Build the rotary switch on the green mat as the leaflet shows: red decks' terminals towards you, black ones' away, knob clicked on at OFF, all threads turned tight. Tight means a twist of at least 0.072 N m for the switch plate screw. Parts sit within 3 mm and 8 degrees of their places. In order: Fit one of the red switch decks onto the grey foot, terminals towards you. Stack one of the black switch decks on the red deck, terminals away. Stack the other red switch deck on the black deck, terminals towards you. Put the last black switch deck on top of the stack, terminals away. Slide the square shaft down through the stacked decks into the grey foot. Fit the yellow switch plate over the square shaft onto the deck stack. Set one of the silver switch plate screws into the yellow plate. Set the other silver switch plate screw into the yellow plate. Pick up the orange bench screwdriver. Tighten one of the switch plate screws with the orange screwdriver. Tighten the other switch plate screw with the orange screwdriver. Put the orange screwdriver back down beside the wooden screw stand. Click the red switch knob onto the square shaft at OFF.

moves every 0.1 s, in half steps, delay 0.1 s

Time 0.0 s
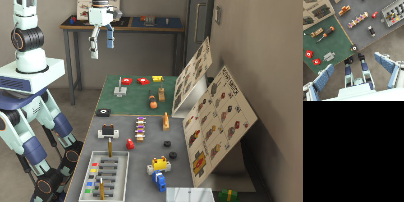C527 R453596554501600500471500404138e375506590

hold
R501500502
R507504508
R514510518
R525516532
R532520546502498499500
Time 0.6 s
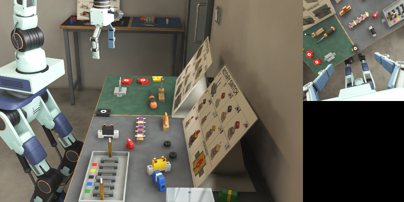C527 R455598557501600500471500404138e377507589

R539526561
R544532576e532506508
R544536589500498500500e536506513
R541540600500496500500e537508517
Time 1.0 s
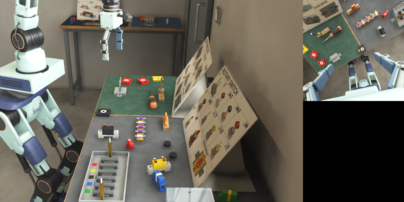C527 R464604571500600501472501404138e383508591

R538544610502496499500e539510521
R533546620e538512525
R526546622502498499500e535512530
R515546623500496500500e533512537
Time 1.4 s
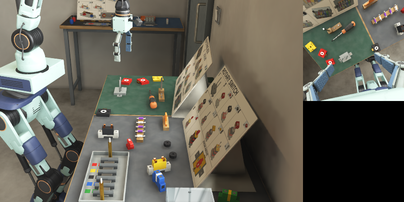C527 R472614596500600501474501403138e392511596

R507546622e530512541
R497544619e525512542
R492540610500498500500e520512542
R488536597e515510539
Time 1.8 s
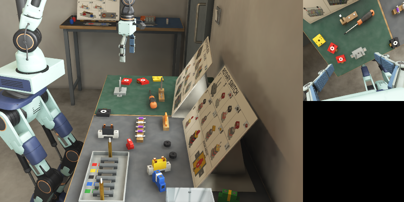C527 R473624622499600500476500403138e398514606

R483532583502498499500e509508535
R483528571501498497500
R486522553
R490514535500498500500
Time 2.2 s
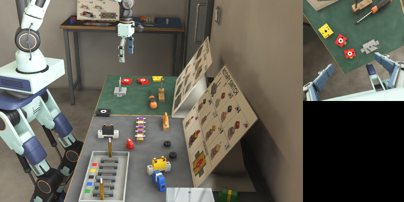C527 R470630640500600500477500403138e400515612

R495506516
R498502507
hold
hold
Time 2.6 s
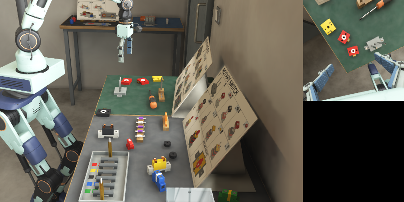C527 R469632643500600500478500403138e401516613

R502516499500500500460
R504538499500500500460
R504562499500500500460
R506576498500502500460
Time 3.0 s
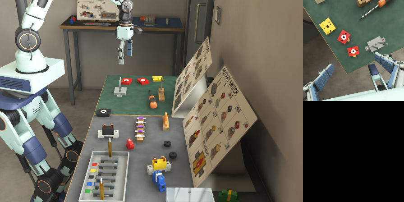C527 R469636643500600500478500403133e403517614

R506568500502502499460
R504548501502500499460
R500522500499500498473
hold
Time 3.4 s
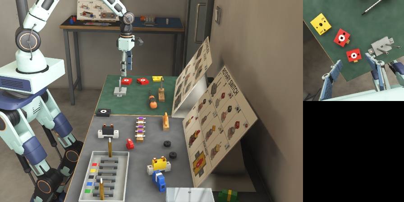C527 R470650643499600500477500403071e411522617

hold
hold
R499512498
R499524498
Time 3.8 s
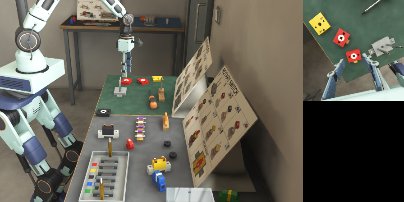C527 R470650643500600500477500403066e411522617

R501536497
R501540497
R499536498
R500526500502500499500
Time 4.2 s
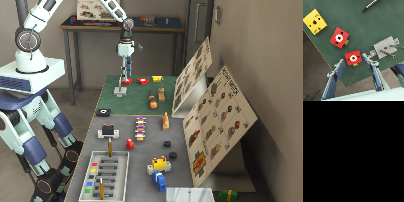C527 R471658643500600500477500403066e415526619

R500514500
hold
hold
R500500500500500500460
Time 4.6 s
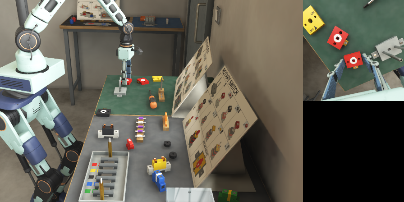C527 R470661643500600500477500403066e416527619

R500500500500500500460
R500500500500500500460
R500500500500500500460
R500500500500500500490
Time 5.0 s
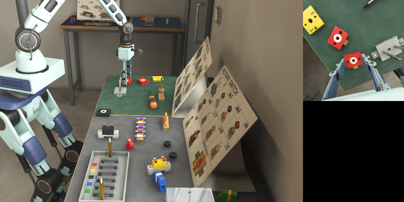C527 R470661643500600500477500403057e416527619

R500500500500500500490
R500500500500500500490
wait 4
R500486500
R500466500
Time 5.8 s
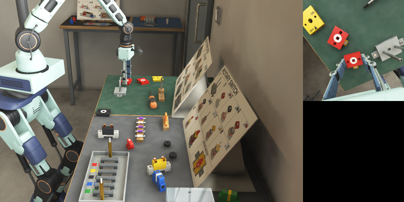C527 R470661643500600500477500403057e416527619

R500434500
R501410496
R502404474500494500500
R502414449499488503500
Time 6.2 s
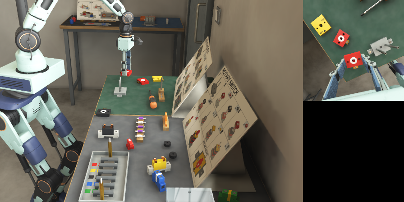C527 R470645642501600501477501403057e409521616

R503442421501482502500
R504472404500478500500
R504490398500478500500
R504500404498480501500
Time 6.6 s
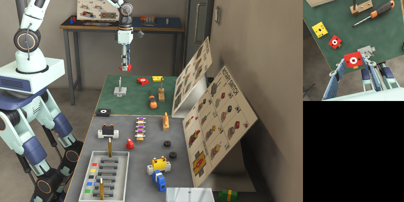C527 R471634621500600501493501400057e401514604

R502514436498486501500
R501522470498492501500
R499516492
hold
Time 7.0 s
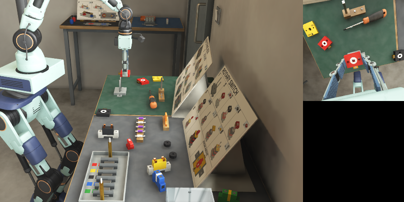C527 R471637612500600500501500400057e402515602

hold
hold
R492502501
R483506499500502500500
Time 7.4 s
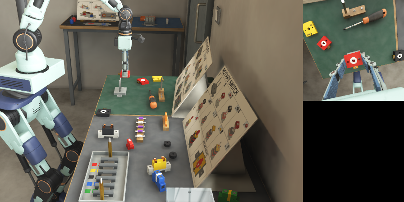C527 R471638612500600500501500400057e402515602

R477508499
R477510499
R481512500
R487514500
